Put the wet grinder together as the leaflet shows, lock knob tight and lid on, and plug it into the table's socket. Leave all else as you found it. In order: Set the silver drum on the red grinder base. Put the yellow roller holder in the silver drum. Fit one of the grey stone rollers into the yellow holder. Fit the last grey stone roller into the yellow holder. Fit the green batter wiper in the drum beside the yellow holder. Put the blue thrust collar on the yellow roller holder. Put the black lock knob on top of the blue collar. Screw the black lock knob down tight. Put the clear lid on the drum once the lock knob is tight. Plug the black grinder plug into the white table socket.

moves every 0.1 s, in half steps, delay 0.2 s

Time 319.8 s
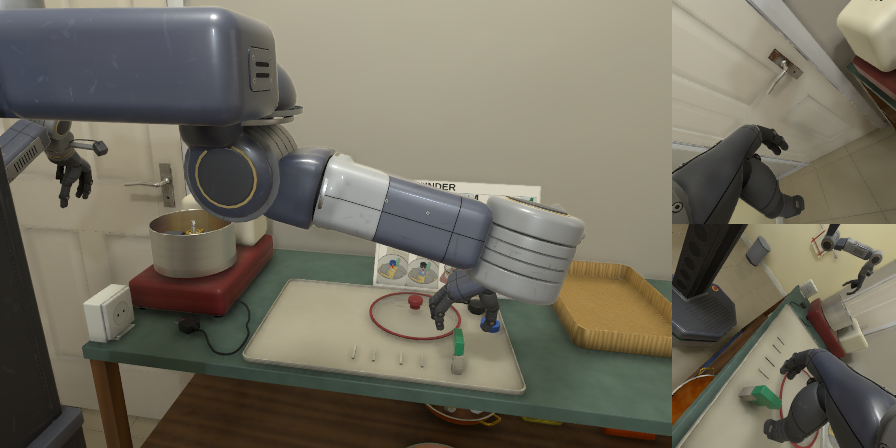C519 R562607427504596526401500517067t515506624i524588626m506588626r490540566l479539559e549538350 L337574514473596499504500400067t515494625i524412626m507412626r490460566l479461560e327565426

hold
R496500499
hold
hold
hold
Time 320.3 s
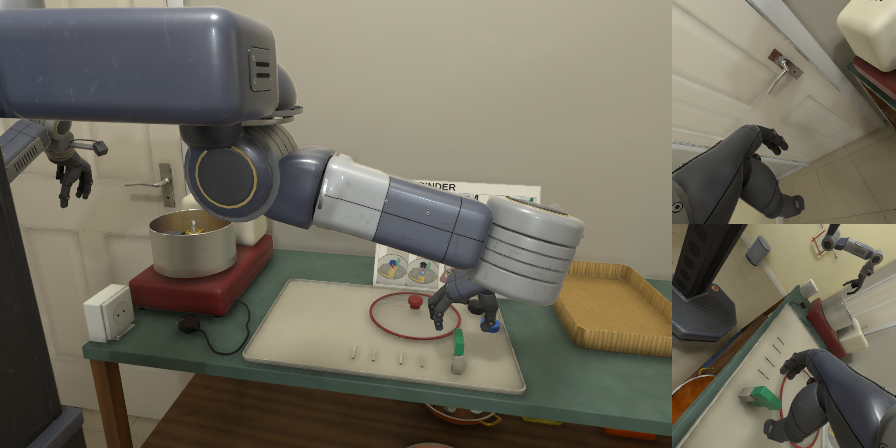C519 R561607427504596526401500517067t515506624i524588626m506588626r490540566l479539559e549538350 L337574514473596499504500400067t515494625i524412626m507412626r490460566l479461560e327565426

Rt500505500i500496500m500495500
hold
R500500497t500505500i500496500m500495500
R498502496t500505500i500495500m500495500
Rt500504500m500495500
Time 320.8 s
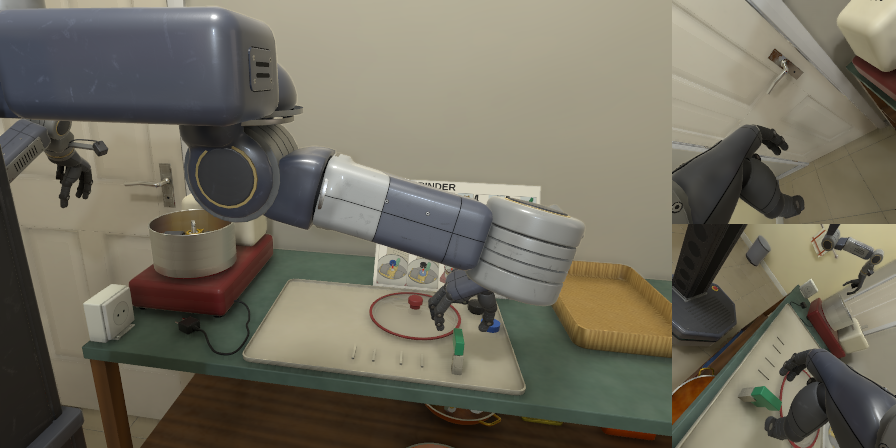C519 R561607427504596526401500517060t515510624i524585626m506584626r490540566l479539559e549539350 L337574514473596499504500400067t515494625i524412626m507412626r490460566l479461560e327565426

R498500499t500504500i500495500m500494500
Rt500504500i500495500m500494500
R498500499t500504500i500495500m500494500
R498500499497500500500t500504500i500495500m500494500
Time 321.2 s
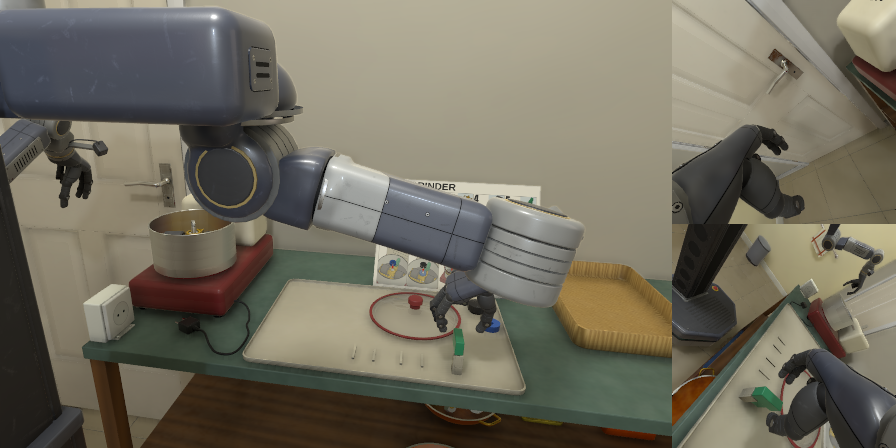C519 R561608427504596526401500517047t515515624i524578626m506576626r490540566l479539559e548539350 L337574514473596499504500400067t515494625i524412626m507412626r490460566l479461560e327565426

Rt500504500i500494500m500494500
R500500497500500500500t500504500i500494500m500494500
R500502497t500504500i500494500m500494500
Rt500504500i500494500m500494500
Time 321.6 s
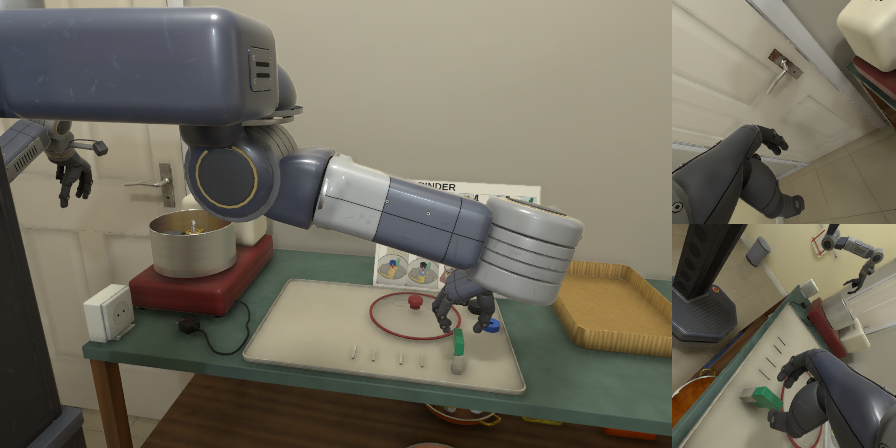C519 R561608427504597525401500517037t515519624i524572626m506570626r490540566l479539559e549539351 L337574514473596499504500400067t515494625i524412626m507412626r490460566l479461560e327565426

R498504499t500504500i500494500m500494500
R497518498t500504500i500494500m500494500
R497530498t500505500i500494500m500494500
R500534497t499505500i500494500m500494500
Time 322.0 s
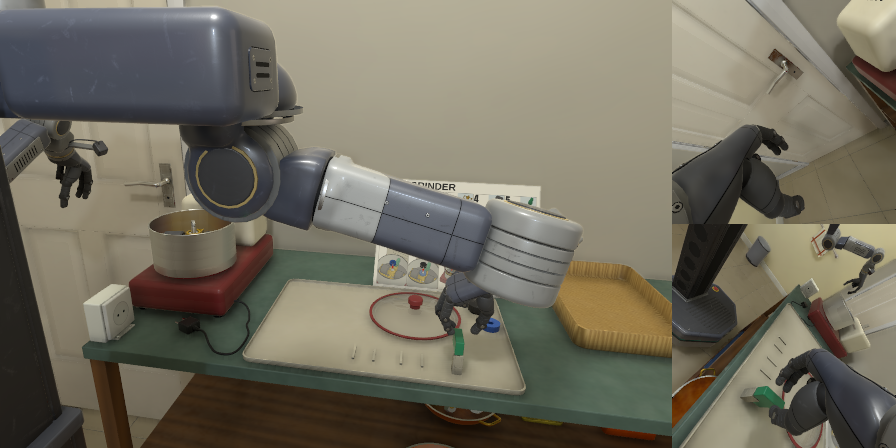C519 R561609427504597525401500517025t516524624i524565626m506562626r490540566l479539559e549539350 L337574514473596499504500400067t515494625i524412626m507412626r490460566l479461560e327565426

R500532497t499505500i500494500m500494500e499512509
R501522498t500505500i500494500m500499500
Rt500501500i500497500m500498499
Rt502517495i498492496m499490495r500500499l500500499
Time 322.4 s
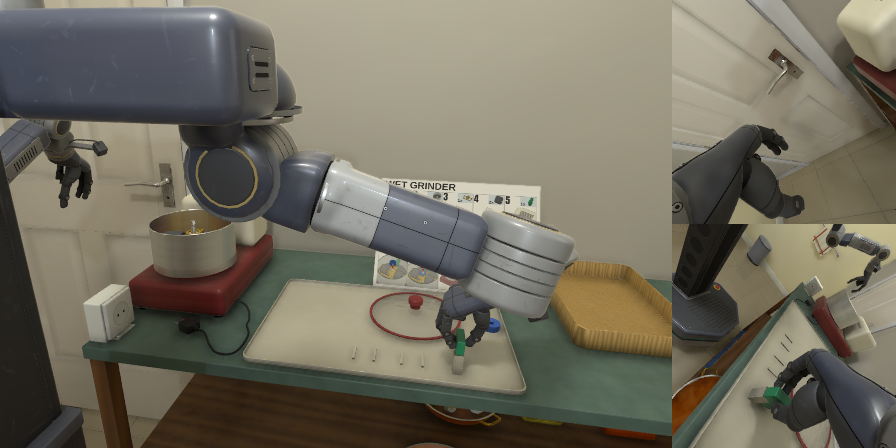C519 R561616427504597525401500516014t515529625i524558626m506557626r490540566l479539559e548543352 L336574514473596499504500400067t515494625i524412626m507412626r490460566l479461560e327565426

Rt504532486i496484492m499482490r500500497l500500497
Rt506543477i495478489m498477487
R500496497m500479487r500500497
R498476499i496478489m502479487r500500497l501501498
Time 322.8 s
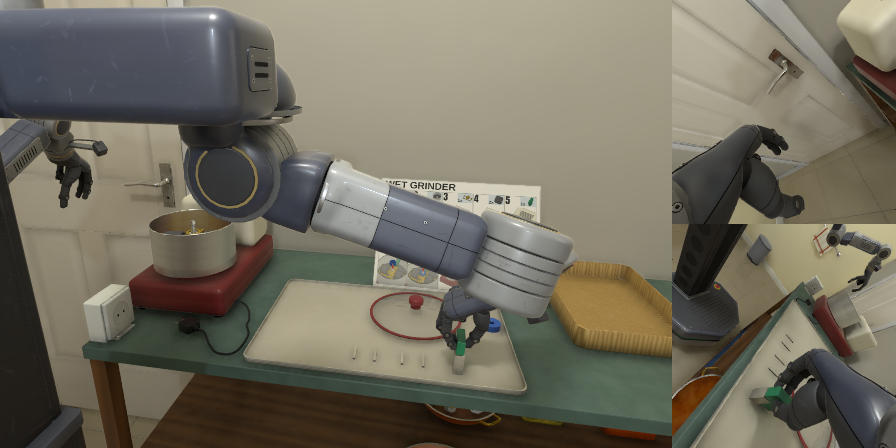C519 R561617427504597525401500517010t515531624i523557625m502555625r490540563l478539557e548543352 L337574514473596499504500400067t515494625i524412626m507412626r490460566l479461560e327565426

R496454499l501501498
R484436506r500500497l501501498e505468489
R468426517500498500500r500501497l500500498e507458493
R444434534
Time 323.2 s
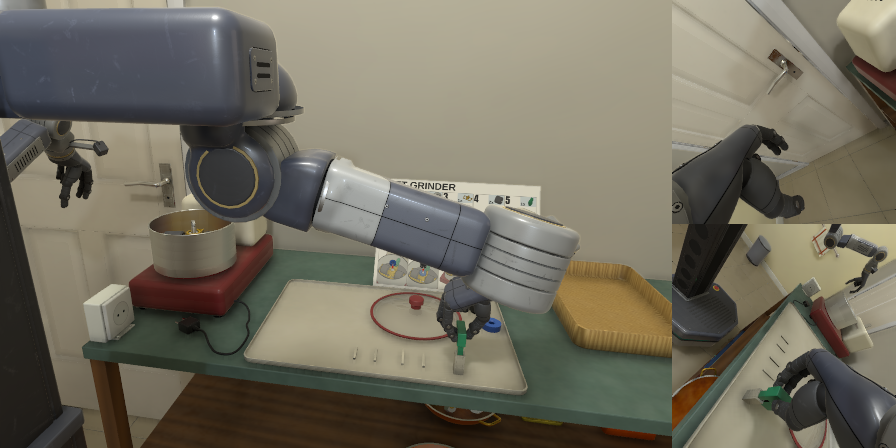C519 R561610427504597525401500517009t515532624i525556625m506556625r490540561l479540555e548541351 L337574514472596499504500400067t515494625i524412626m507412626r490460566l479461560e327565426

R425450547500498500500r500501498l500500498
R416462553500496500500e506486516
R413466553502496501500e509482526
R411470552502496501500r500501499l500501499e508488533
